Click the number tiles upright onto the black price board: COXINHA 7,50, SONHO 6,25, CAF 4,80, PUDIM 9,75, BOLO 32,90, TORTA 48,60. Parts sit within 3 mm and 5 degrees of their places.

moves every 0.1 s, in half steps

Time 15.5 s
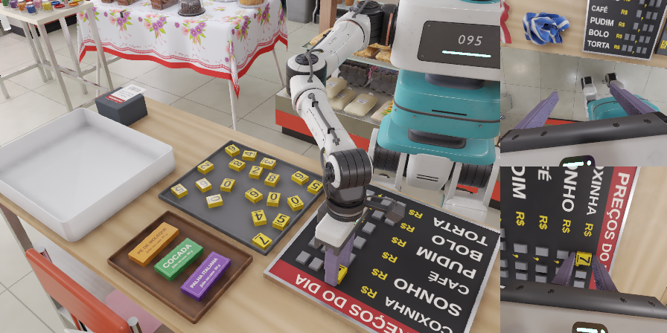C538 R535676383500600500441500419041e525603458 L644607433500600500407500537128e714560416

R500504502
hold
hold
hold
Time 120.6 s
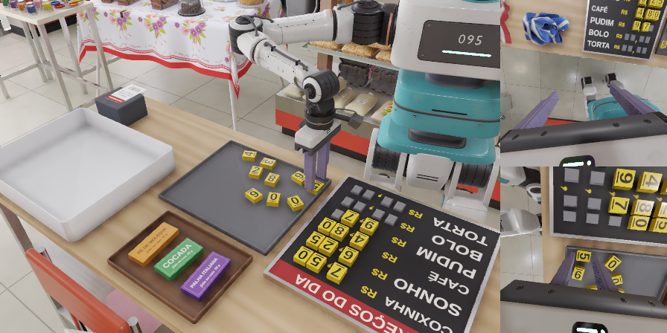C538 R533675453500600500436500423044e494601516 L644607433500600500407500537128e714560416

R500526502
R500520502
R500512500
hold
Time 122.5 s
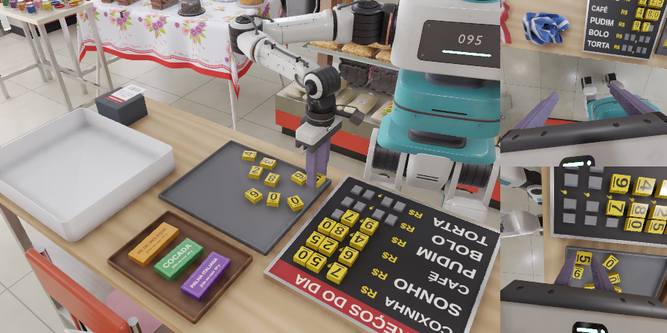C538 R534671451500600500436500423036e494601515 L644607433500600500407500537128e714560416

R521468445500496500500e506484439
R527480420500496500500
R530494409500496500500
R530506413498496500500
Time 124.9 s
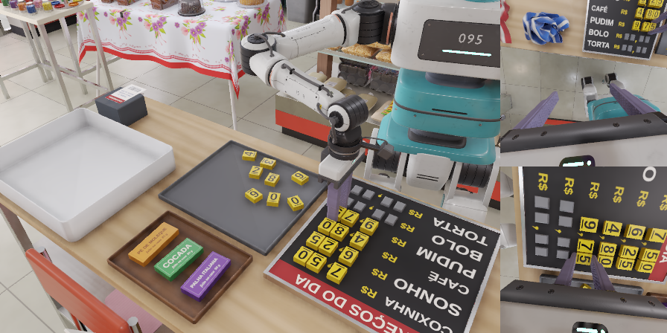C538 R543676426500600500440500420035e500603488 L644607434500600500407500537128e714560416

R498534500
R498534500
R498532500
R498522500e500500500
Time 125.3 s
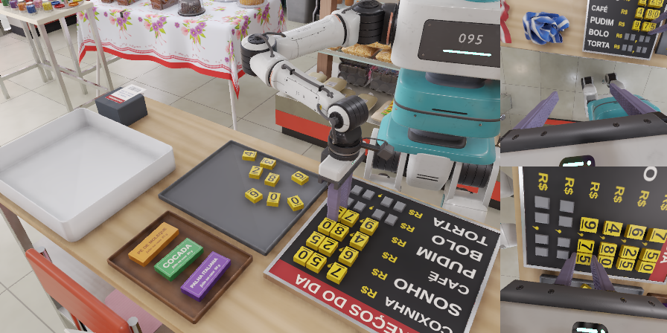C538 R543676426500600500440500420035e501603488 L644607434500600500407500537128e714560416

R498512500
R498504500
R498498500
R498496500
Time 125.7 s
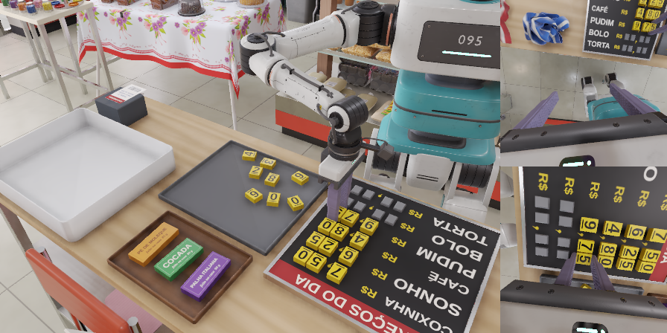C538 R543676426500600500440500420035e500602488 L644607433500600500407500537128e714560416

hold
hold
R498498500500500500510
R498500500500500500506
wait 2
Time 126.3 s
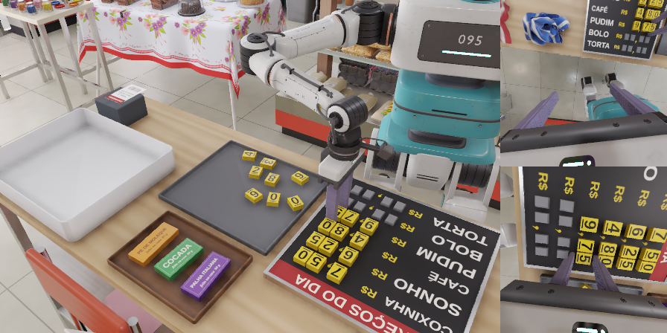C538 R542676427500600500440500420045e500602488 L644607433500600500407500537128e714560416

hold
hold
hold
hold
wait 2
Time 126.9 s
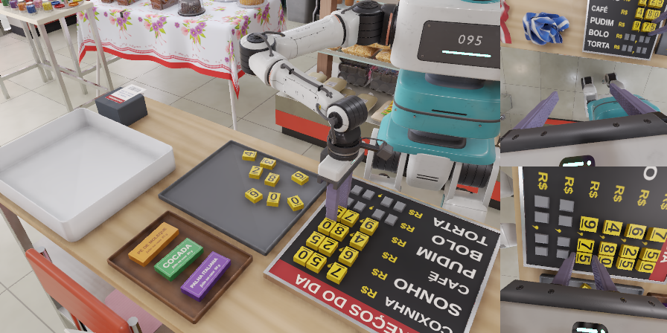C538 R542676426500600500440500420041e500602488 L644607433500600500407500537128e714560416

R500490500
R500482500
R502476500
R500474502500502500495
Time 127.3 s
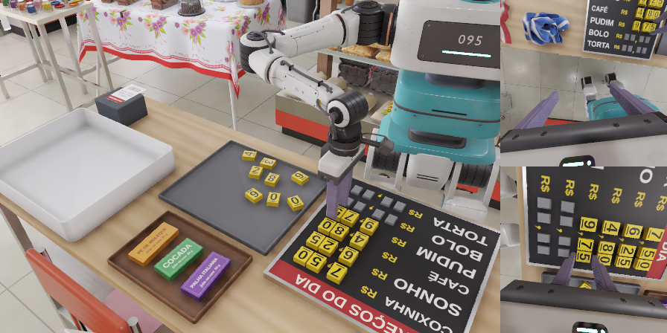C538 R542673426500600500440500420041e500601489 L644607433500600500407500537128e714560416

R489474506500508500500
R474480514500516500500
R453486529500532500500
R433492540500548500500
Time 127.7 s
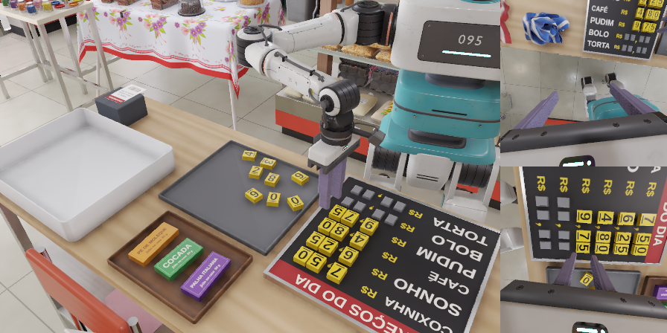C538 R536668430500600500429500430036e498599495 L644607433500600500407500537128e714560416

R423500543500554500500
R425508543502552500500
R444514532502538500500e490498548
R466518519500522500500
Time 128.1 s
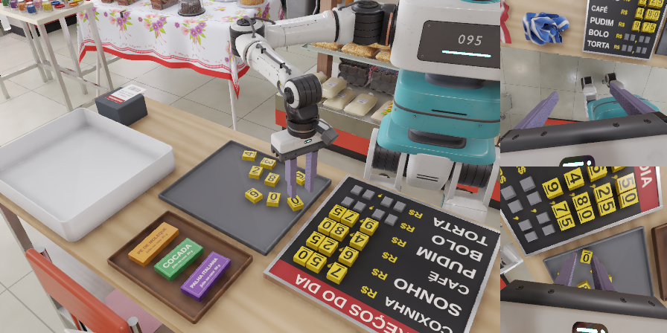C538 R521670439501600500408501460036e494599509 L644607433500600500407500537128e714560416

R485518508500510502500
R496514503
R502508500500500500500
hold
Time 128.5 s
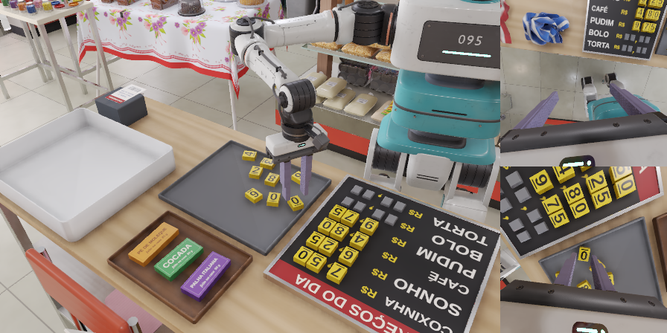C538 R519672440500600500407500464036e494600510 L644607433500600500407500537128e714560416

R500500500
hold
hold
R500508498
R500516498
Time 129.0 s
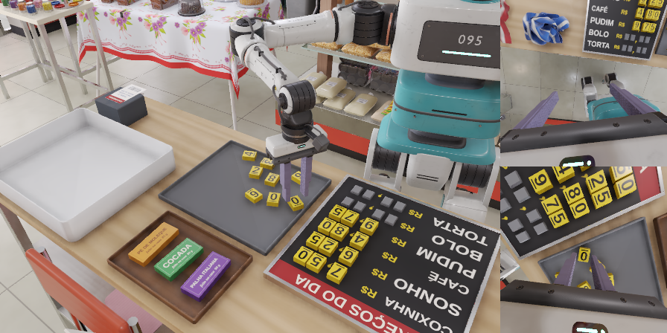C538 R519674439500600500407500464036e494600510 L644607433500600500407500537128e714560416

R498522500
R498524500
R500516500
R500508500
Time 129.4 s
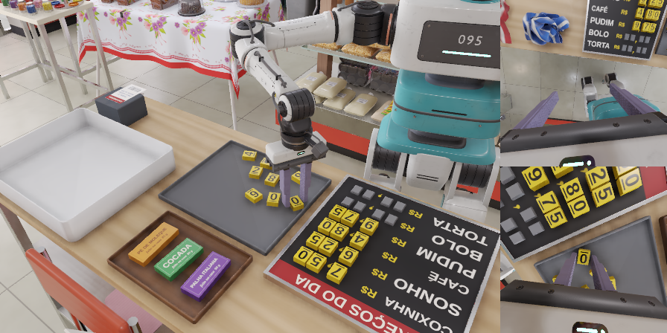C538 R519678439500600500407500464036e494602510 L644607433500600500407500537128e714560416

R500504500
hold
hold
R500500500500500500481
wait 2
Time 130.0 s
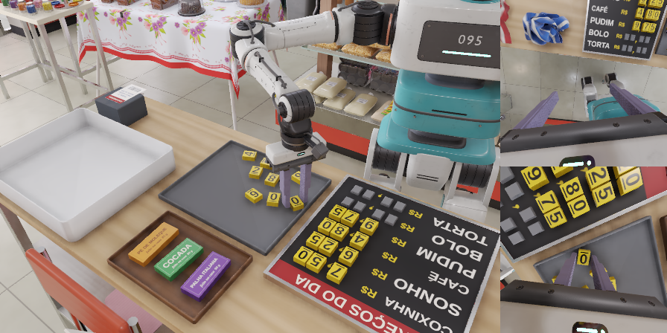C538 R519678439500600500407500464032e494602510 L644607433500600500407500537128e714560416

hold
hold
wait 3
R500492500
R500482500
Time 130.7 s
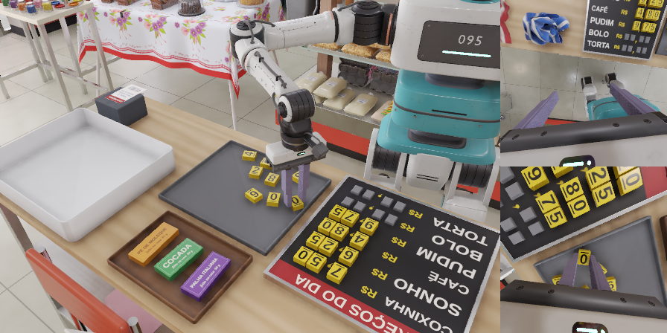C538 R519677439500600500407500464027e494602510 L644607433500600500407500537128e714560416

R500474500
R502472500500498500500
R504470499500492500500
R510470499500482500500
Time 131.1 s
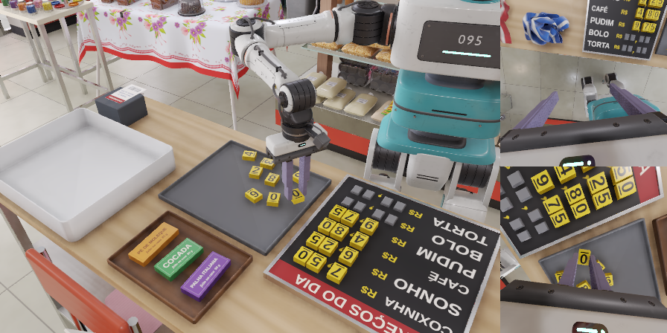C538 R520671439500600500408500462027e494600510 L644607433500600500407500537128e714560416

R520474497500464500500
R528478498500446500500
R534484497500434500500e502490482
R538492497502426500500e503490477
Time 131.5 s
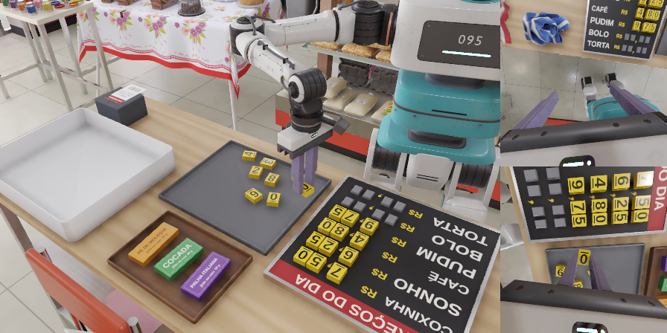C538 R525666439500600500429500430027e494599508 L644607433500600500407500537128e714560416

R540496495500422500500e505496475
R540500497500422500500e505500477
R542500496500422498500e505500477
R540500497500422498500
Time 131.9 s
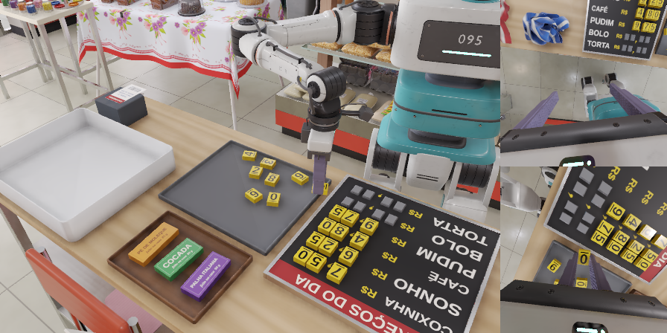C538 R534666438500600500481500402027e496598502 L644607433500600500407500537128e714560416

R540500497500422500500
R540500497500422500500
R540502495500422500500
R540504495500422498500e508498473
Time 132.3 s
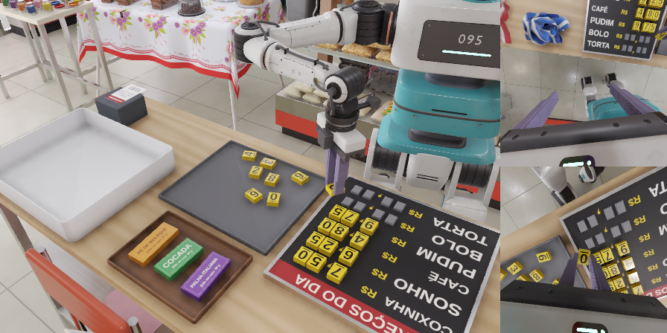C538 R543666437500600501540501409027e497599496 L644607433500600500407500537128e714560416

R536506495500430498500e507496477
R530508498498440500500
R522512499498458500500
R514514498500474500500
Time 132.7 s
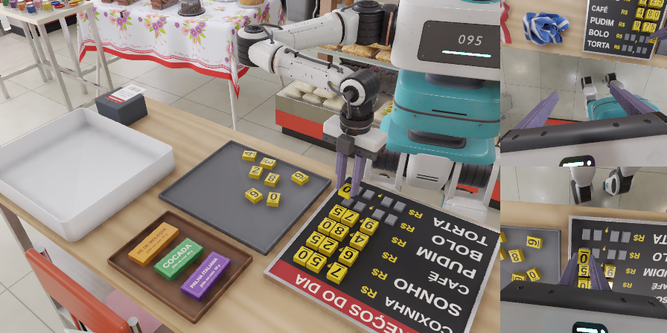C538 R550668436500600500576500435027e499599492 L644607433500600500407500537128e714560416

R506514499
R500514500
R500508500500500500500
R500502500
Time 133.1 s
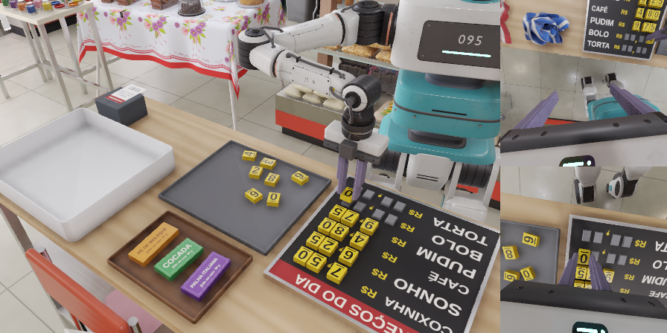C538 R551671436500600500580500440027e499600491 L644607433500600500407500537128e714560416

hold
hold
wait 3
R498506498
R496512499
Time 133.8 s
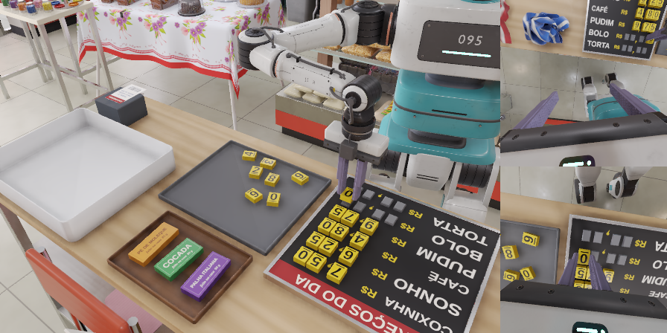C538 R551671436500600500580500440027e499600491 L644607433500600500407500537128e714560416

R498514500
R500516500
R500516500
R500518500
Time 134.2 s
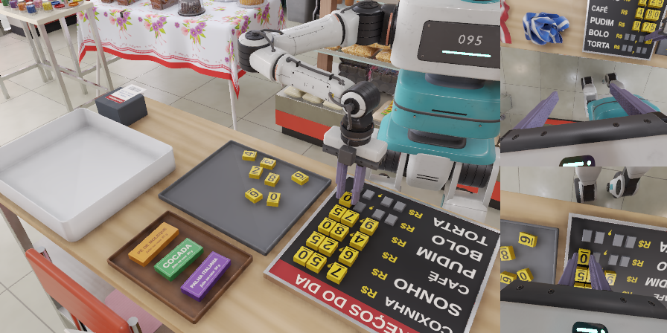C538 R550674436500600500580500440027e499602491 L644607433500600500407500537128e714560416

R500518500
R500524500
R500530500
R500532502502500498500
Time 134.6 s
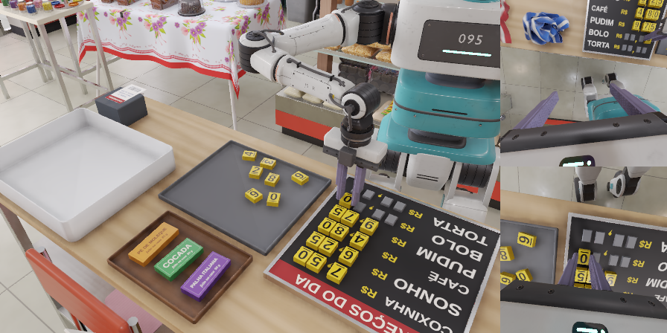C538 R550675436500600500580500440027e499602491 L644607433500600500407500537128e714560416

R498532502
R498530502
R498520502
R498508502
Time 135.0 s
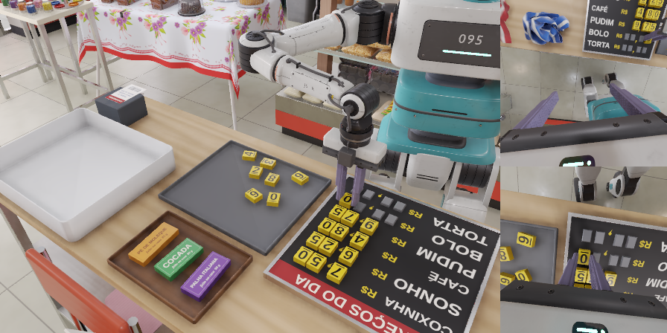C538 R550675436500600500580500440027e499602491 L644607433500600500407500537128e714560416

R500502502
R500496500
R500494500
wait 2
R500496500502500500510
R500498500502500500506
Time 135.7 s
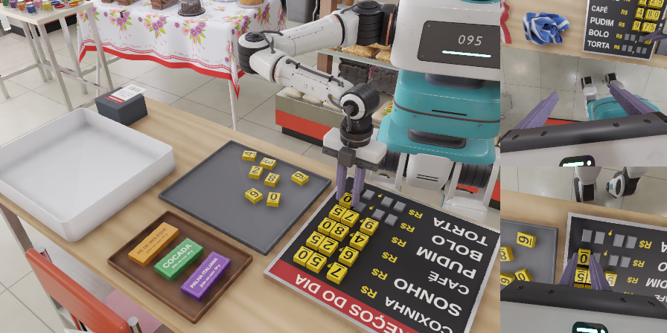C538 R550675436500600500580500440027e499602491 L644607433500600500407500537128e714560416

R500500500
hold
hold
R500500502
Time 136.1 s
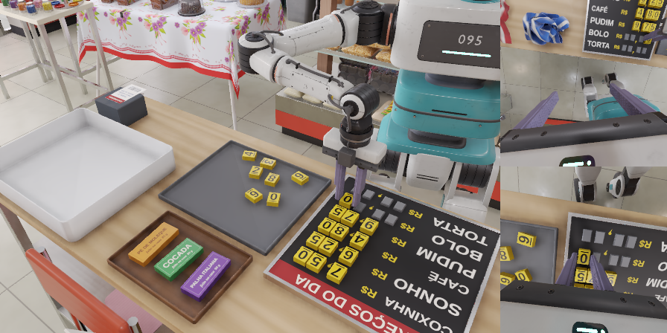C538 R550675436500600501580500440033e499602491 L644607433500600500407500537128e714560416

hold
hold
R500494500
R500486500
R500482500
